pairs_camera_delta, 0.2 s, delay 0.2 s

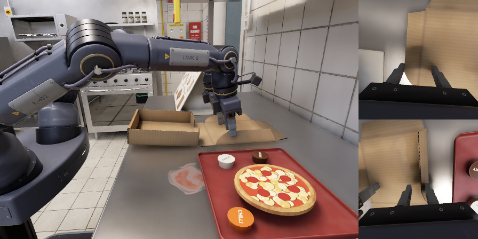R 162 31 643, 23 86 46, 9 45 -89, 32. L 155 -9 811, 23 87 44, 8 43 -90, 67. Base. Camera 1170, -4 -94 -33

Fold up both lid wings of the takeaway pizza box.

R: position x=-2 y=+7 z=+22 rotation rx=+7.5 ry=-1.6 rz=-0.4 grip=-3 | L: position x=+0 y=+0 z=+0 rotation rx=+0.0 ry=+0.0 rz=-0.3 grip=-8 | base forward=+0 left=+0 turn_left=+0.0
